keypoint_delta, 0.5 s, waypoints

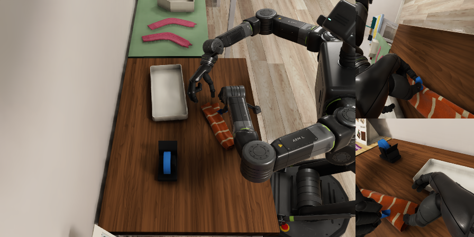R 99 1016 1054, 26 73 -63, -93 1 -37, 63, tips 15 8 124, 24 86 125, 6 86 125, -10 40 66, -21 39 60. L 183 1034 1001, -31 94 13, -39 0 -92, 0, tips 15 -38 123, 16 -54 124, 7 -44 66, -10 -41 60, -21 -41 54. Base. Camera 1078, -1 74 68, 100 1 0

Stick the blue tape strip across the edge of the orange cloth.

R530510482459517488470484492t500501500i500500500m500500500r500500499l501500501 L500500499498500498502500506t500498500i500502499m500500500r500500500l500500500 B500500500
